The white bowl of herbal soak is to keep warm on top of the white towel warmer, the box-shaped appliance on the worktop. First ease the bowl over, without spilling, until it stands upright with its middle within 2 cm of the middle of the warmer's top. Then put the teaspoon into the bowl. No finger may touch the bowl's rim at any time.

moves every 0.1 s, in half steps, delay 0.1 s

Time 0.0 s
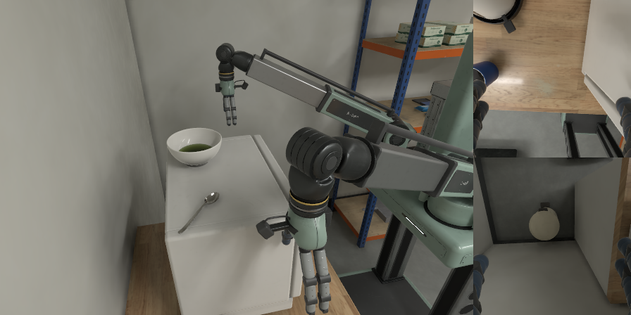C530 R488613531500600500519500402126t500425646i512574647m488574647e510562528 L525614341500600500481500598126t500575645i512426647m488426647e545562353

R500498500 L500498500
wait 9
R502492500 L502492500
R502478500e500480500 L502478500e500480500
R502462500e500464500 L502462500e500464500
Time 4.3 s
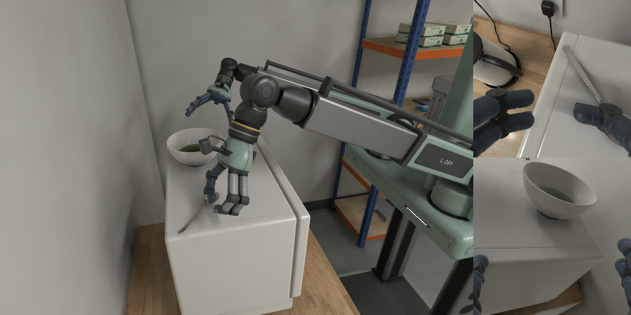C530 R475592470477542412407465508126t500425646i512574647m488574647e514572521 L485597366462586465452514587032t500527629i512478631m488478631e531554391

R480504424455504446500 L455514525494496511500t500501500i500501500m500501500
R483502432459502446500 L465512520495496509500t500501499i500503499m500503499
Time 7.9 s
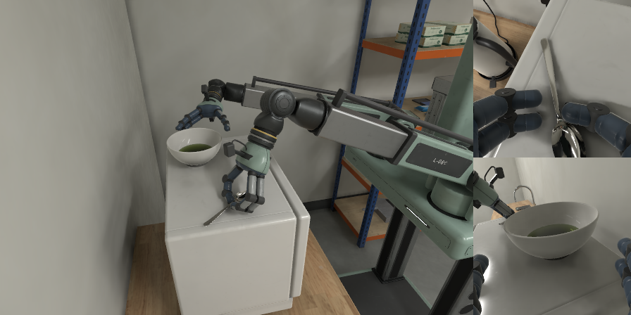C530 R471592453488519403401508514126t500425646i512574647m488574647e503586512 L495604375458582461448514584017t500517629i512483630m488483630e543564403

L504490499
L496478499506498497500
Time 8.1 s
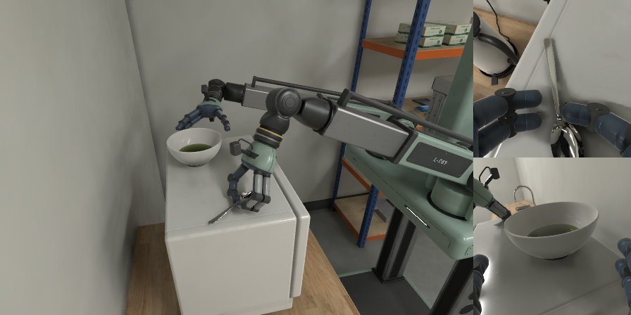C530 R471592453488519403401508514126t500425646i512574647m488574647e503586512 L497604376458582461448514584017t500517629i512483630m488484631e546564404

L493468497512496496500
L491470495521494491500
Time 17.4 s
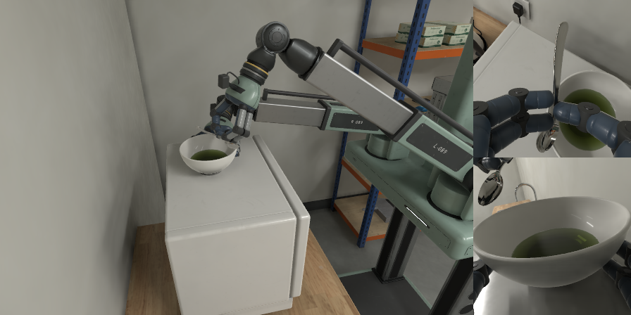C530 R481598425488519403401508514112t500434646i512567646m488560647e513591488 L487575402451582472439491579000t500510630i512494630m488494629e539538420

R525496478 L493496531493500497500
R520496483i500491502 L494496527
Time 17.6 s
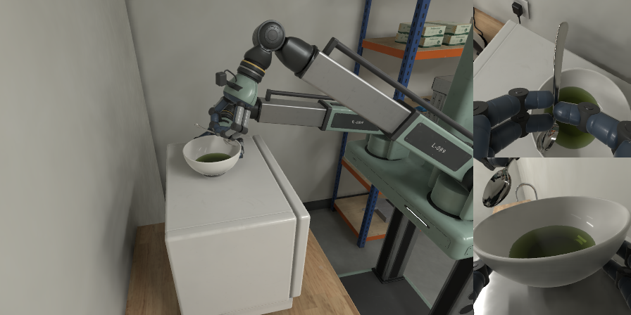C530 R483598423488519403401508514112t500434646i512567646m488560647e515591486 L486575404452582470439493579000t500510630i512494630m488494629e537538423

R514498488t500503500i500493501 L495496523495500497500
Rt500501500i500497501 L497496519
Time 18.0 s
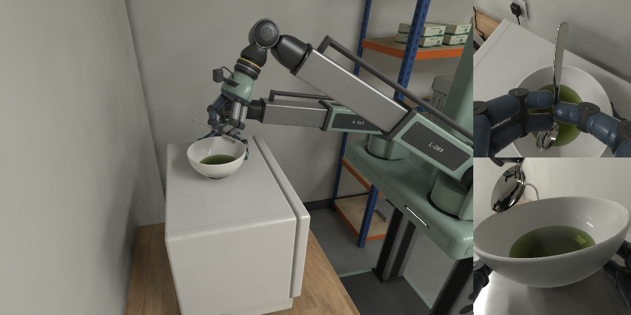C530 R486598421488519403401508514112t500434645i512567646m488560647e517591485 L485575409453582468439496579000t500510630i512494630m488494630e535537428

Rt500495500i500505500m500506500 L499498508
Rt500493501i500507501m500512500
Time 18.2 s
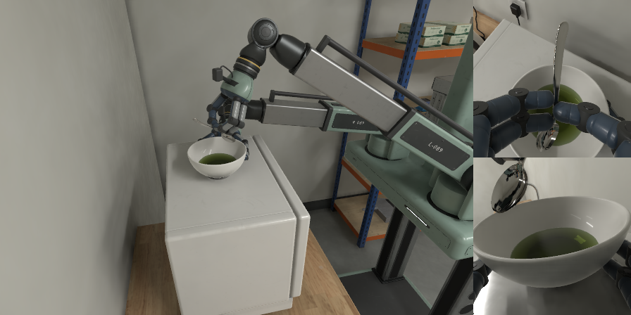C530 R486598421488519403401508514115t500433646i512568646m488561647e517591484 L485575410453582467439497579000t500510630i512494630m488494630e535537429

Rt500493500i500505501
Ri500501501
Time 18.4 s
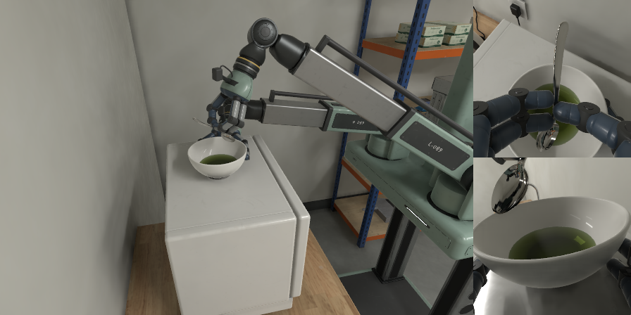C530 R486598421488519403401508514124t500428646i512573646m488567647e517591484 L485575410453582467439498579000t500510630i512494630m488494630e535538429

Rm500502500
hold
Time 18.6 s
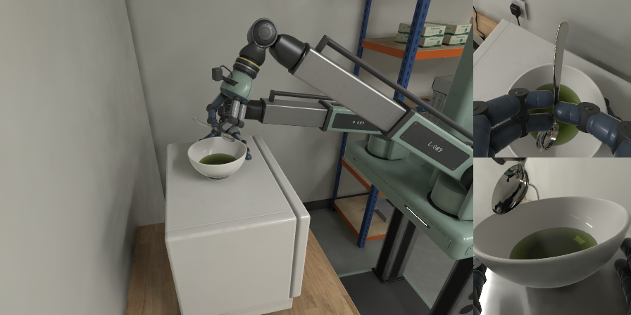C530 R486598421488519403401508514126t500425646i512575646m488573647e517591484 L485575410453582467439498579000t500510630i512494630m488494630e535538430

Rt500501500
R503498504 L500500500500502498500
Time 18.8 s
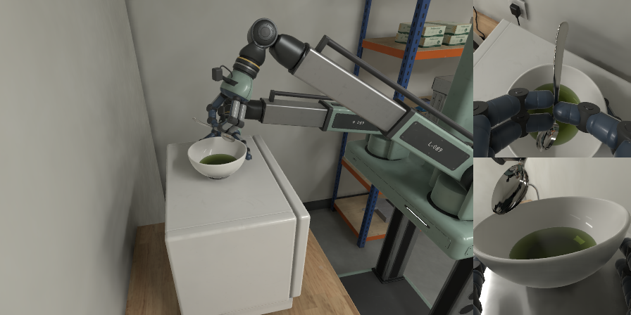C530 R486598421488519403401508514126t500424645i512574646m488574647e517591484 L485575410453582467439498579000t500510630i512494630m488494630e535538430

R504498510 L498506500500506498500
R503496522 L494518501501510494500t500496497
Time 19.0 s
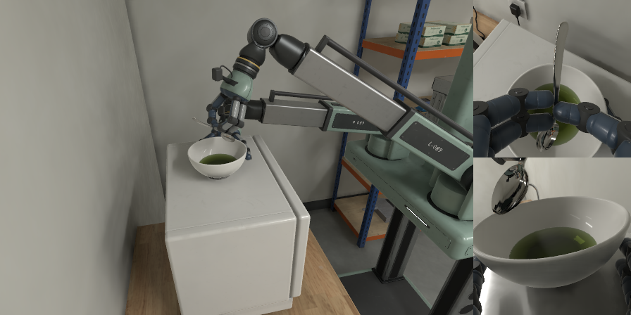C530 R486598421488519403401508514126t500425646i512574647m488574647e517591485 L485575410453582467439498579000t500510630i512494630m488494630e535538430

R506496536 L490534502503516491500
R508494549 L486546502502520490500
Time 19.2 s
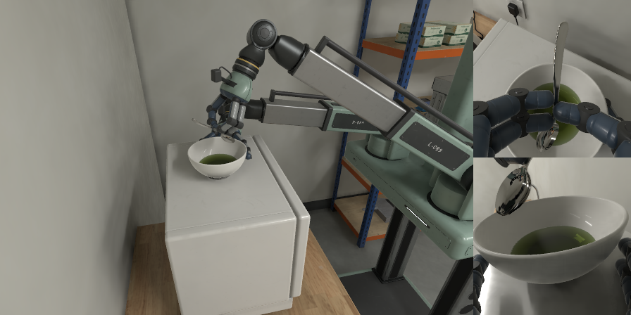C530 R486598422488519403401508514126t500425646i512574647m488574647e518591486 L485576410454583468441498581000t500510630i512494630m488494630e534538429

R510490563 L485552504504524489500
R509480573 L483552505504526489500
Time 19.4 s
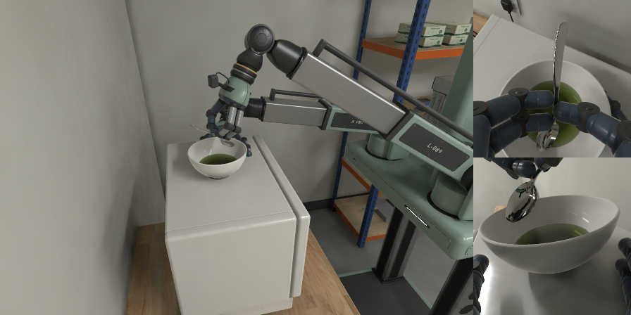C530 R486598426488519403401508514126t500425646i512574647m488574647e518591489 L483580411455584471446500584000t500510630i512494630m488494630e533541428

R511470581 L485550504504526489500
R511460585 L488546502502524490500
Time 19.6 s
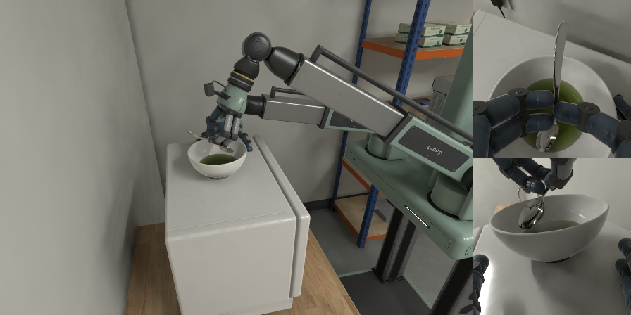C530 R487597432488519403401508514126t500425646i512574647m488574647e519590494 L482584411455586475452500588000t500510630i512494630m488494630e531544426

R511458585 L494536501502520490500
R512460575 L498526500503516491500
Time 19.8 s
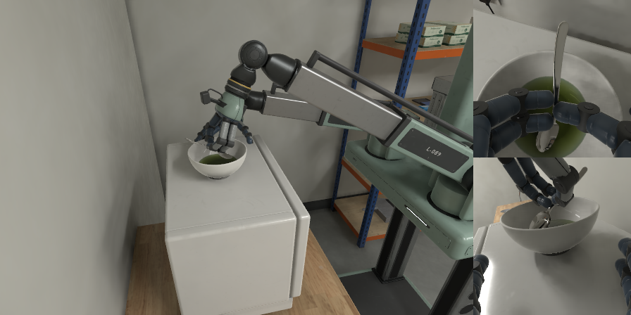C530 R488594439488519403401508514126t500425646i512574647m488574647e520588500 L481589412456588479458501591000t500510630i512494630m488494630e530547424

R509470557 L502516500501512494500
R506478538 L502508500501508496500
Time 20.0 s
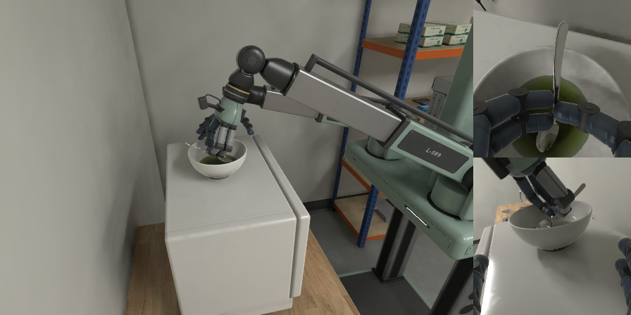C530 R489591446488519403401508514126t500425646i512574647m488574647e520585505 L480591412458589482463501593000t500510630i512494630m488494630e528548423

hold
R501494508 L502500500
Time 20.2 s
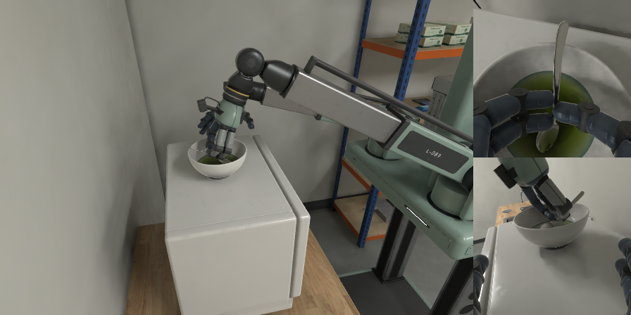C530 R489589450488519403401508514126t500425646i512574647m488574647e521583509 L480593412459590484466501594000t500510630i512494630m488494630e528549422

hold
hold
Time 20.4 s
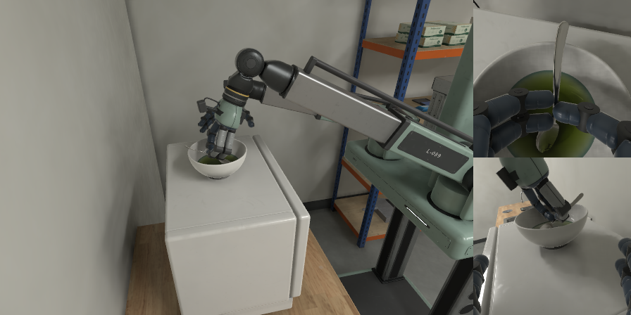C530 R489588451488519403401508514126t500425646i512574647m488574647e521583509 L481593412459590484466501594000t500510630i512494630m488494630e528549422

hold
Lt500498498i500501500
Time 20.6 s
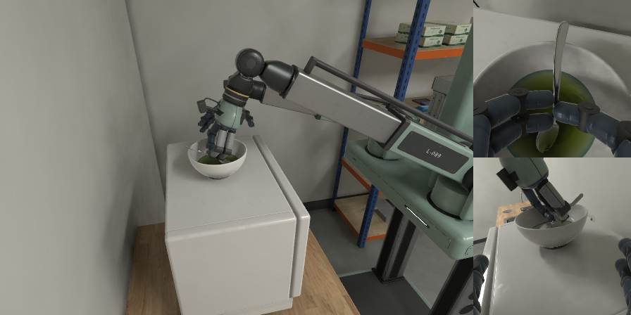C530 R489588451488519403401508514126t500425646i512574647m488574647e521583510 L481593412459590484466501594000t500510630i512494630m488494630e528549422

Lt500499500i500501500m500501500
Lt500502500i500498500m500498500
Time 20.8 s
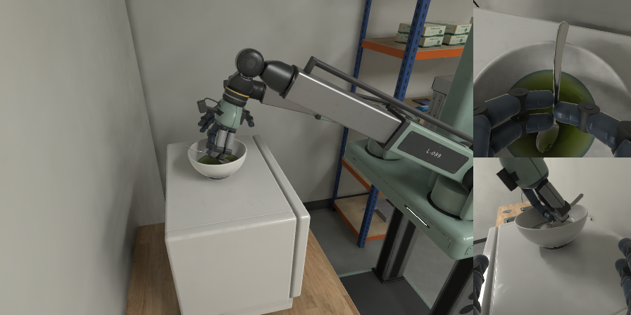C530 R489588451488519403401508514126t500425646i512574647m488574647e521583510 L481593412459590484466501594000t500510630i512494630m488494630e528549422

Lt500504500i500496500m500495500
Lt500510501i500489500m500489500
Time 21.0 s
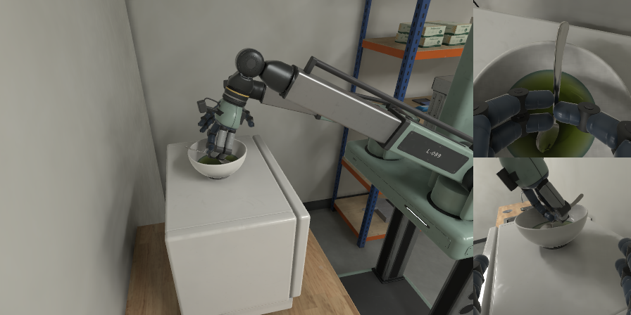C530 R489588451488519403401508514126t500425646i512574647m488574647e521583510 L481593412459590484466501594000t500510630i512493630m488494630e528549422

Lt500508500m500490501
Lt500505499
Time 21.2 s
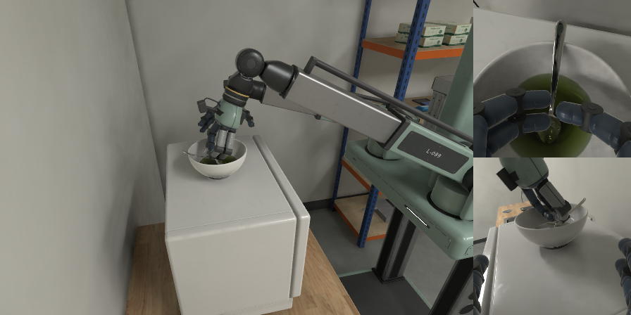C530 R489588451488519403401508514126t500425646i512574647m488574647e521583510 L481593412459590484466501594007t500514630i512490630m488490630e528549422

Lt500501499
hold
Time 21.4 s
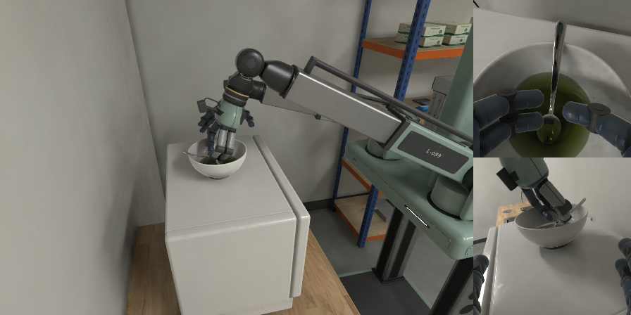C530 R489588451488519403401508514126t500425646i512574647m488574647e521583510 L481593412459590484466501594018t500519630i512484630m488484630e528549422

hold
L502494500
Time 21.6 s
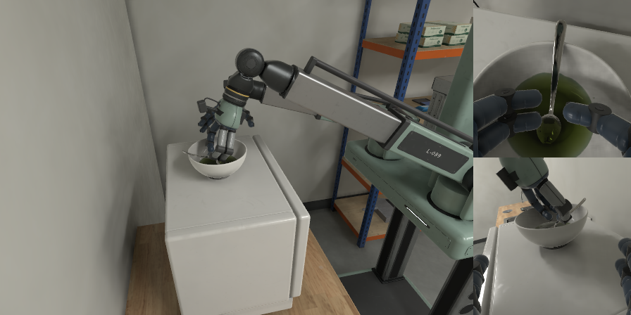C530 R489588451488519403401508514126t500425646i512574647m488574647e521583510 L481593412459590484466501594019t500519629i512483630m488483630e528549422

L504488501
L509474503t500502500i500498500m500497500
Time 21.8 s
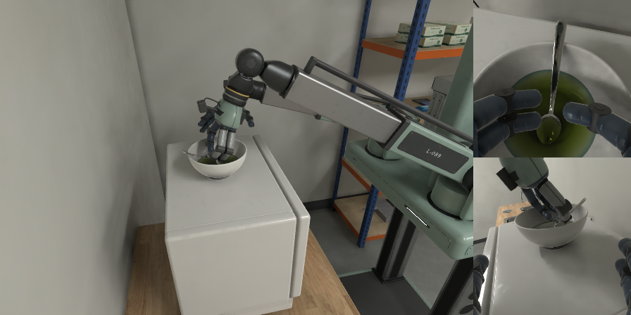C530 R489588451488519403401508514126t500425646i512574647m488574647e521583510 L481593412459590484466501594019t500519629i512483630m488483630e528549422

L515460504
L524448500500504500500t500505500i500495500m500495500
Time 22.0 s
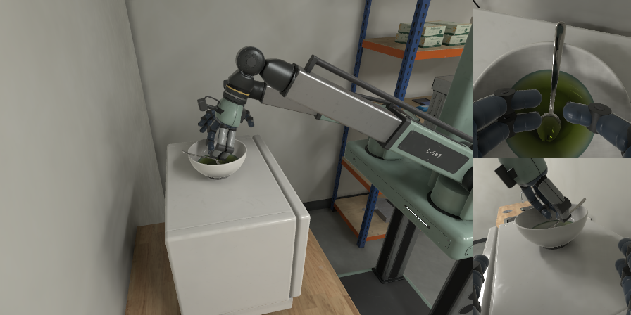C530 R489588451488519403401508514126t500425646i512574647m488574647e521583509 L481591412459590484466501594019t500519629i512482630m488483630e529548422

L537444492500508502500m500496500
L553444478501514504500t500506500i500494500m500494500
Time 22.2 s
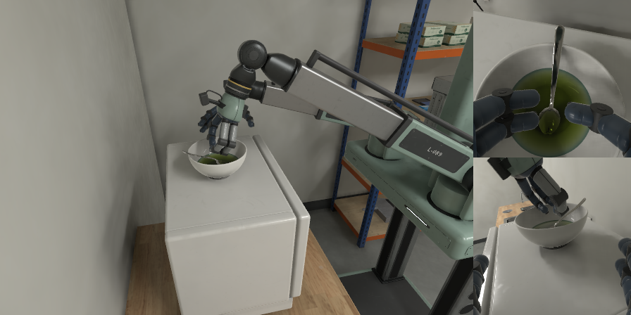C530 R489588451488519403401508514126t500425646i512574647m488574647e521583509 L483587412459590484467501594024t500521629i512480631m488480630e530544422

L571448461501520506500
L585448446503526508500t500506500i500494500m500494500
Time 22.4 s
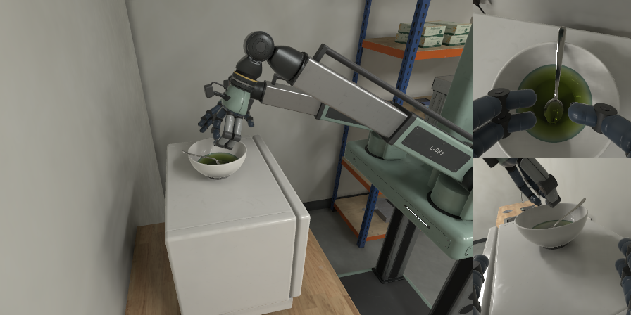C530 R489588451488519403401508514126t500425646i512574647m488574647e521583509 L486583411458589486470501595030t500524629i512477631m488477631e534541420

L590450439503530508500
L584456444503528508500t500506500i500494500m500494500
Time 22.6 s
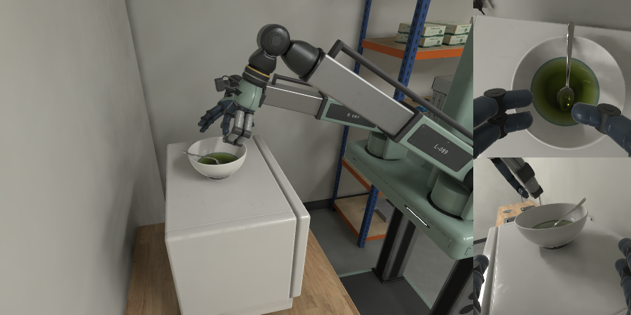C530 R489588451488519403401508514126t500425646i512574647m488574647e521583509 L493579407455589489477500597036t500527629i512474631m488474631e541538415

L568464455501522506500t500504501
L546476471501516504500t500503500
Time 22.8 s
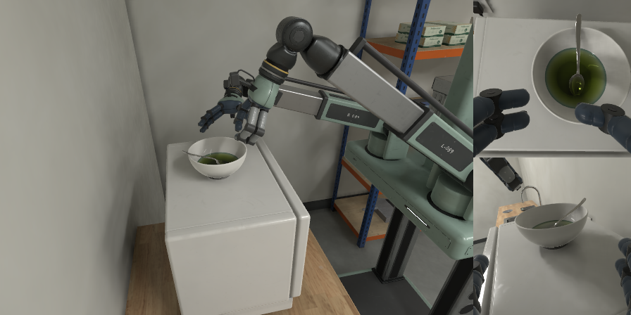C530 R489588451488519403401508514126t500425646i512574647m488574647e521583510 L500575403452588494485498599042t500530629i512471631m488471631e550535409

L524486484
hold
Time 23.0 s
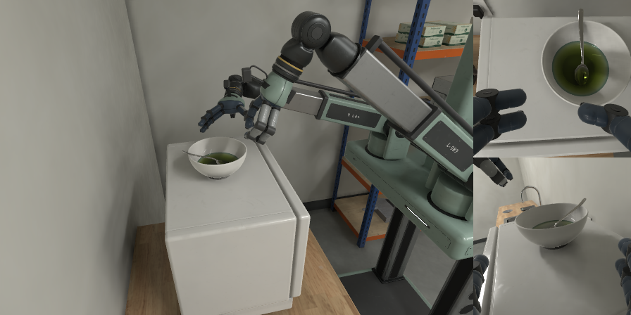C530 R489588451488519403401508514126t500425646i512574647m488574647e521583510 L505572400450587497491498600047t500532630i512469631m488469631e555534405

hold
L502498500
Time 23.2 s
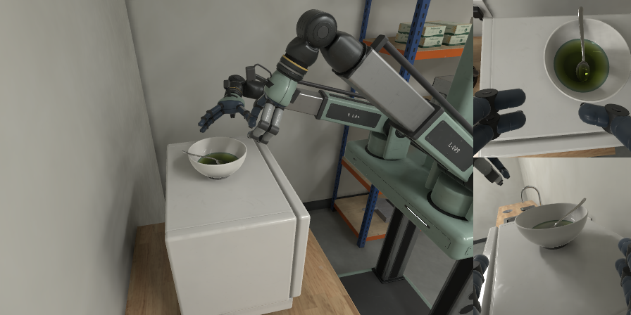C530 R489588451488519403401508514126t500425646i512574647m488574647e521583510 L506572399450587498492498600047t500533629i512469631m488468631e556534404

hold
hold
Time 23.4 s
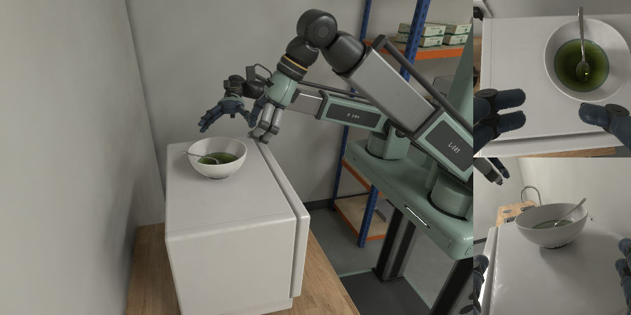C530 R489588451488519403401508514126t500425646i512574647m488574647e521583509 L506572399450587498492498600047t500533629i512469631m488468631e556534404

hold
hold
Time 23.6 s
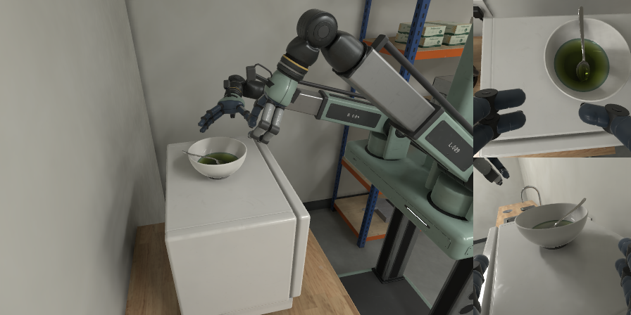C530 R489588451488519403401508514126t500425646i512574647m488574647e521583509 L506572399450587498492498600047t500533629i512469631m488468631e556534404

hold
hold
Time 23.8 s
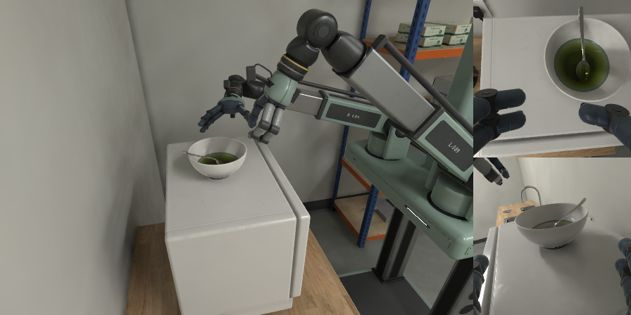C530 R489588451488519403401508514126t500425646i512574647m488574647e521583509 L506572399450587498492498600047t500533629i512469631m488468631e556534404

hold
hold
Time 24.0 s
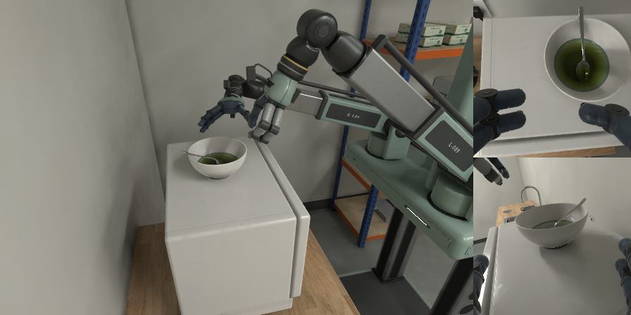C530 R489588451488519403401508514126t500425646i512574647m488574647e521583509 L506572399450587498492498600047t500533629i512469631m488468631e556534404

hold
hold
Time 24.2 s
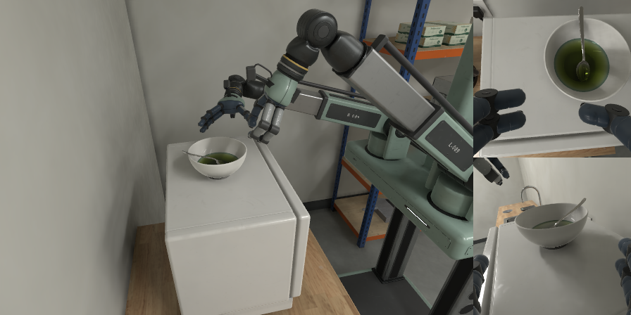C530 R489588451488519403401508514126t500425646i512574647m488574647e521583509 L506572399450587498492498600047t500533629i512469631m488468631e556534404

hold
hold
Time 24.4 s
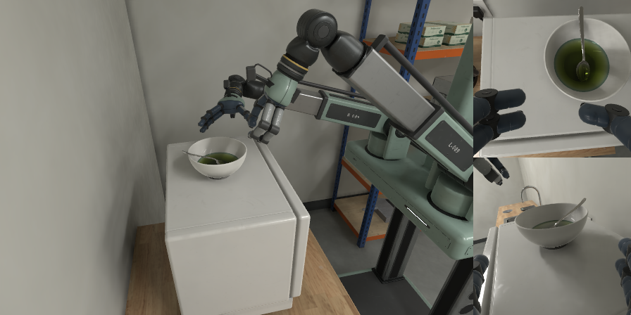C530 R489588451488519403401508514126t500425646i512574647m488574647e521583509 L506572399450587498492498600047t500533629i512469631m488468631e556534404

hold
hold
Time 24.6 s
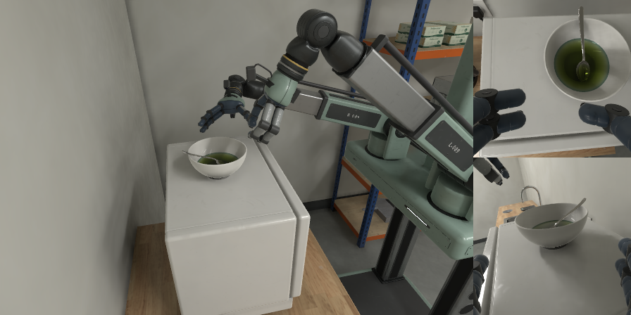C530 R489588451488519403401508514126t500425646i512574647m488574647e521583509 L506572399450587498492498600047t500533629i512469631m488468631e556534404

done
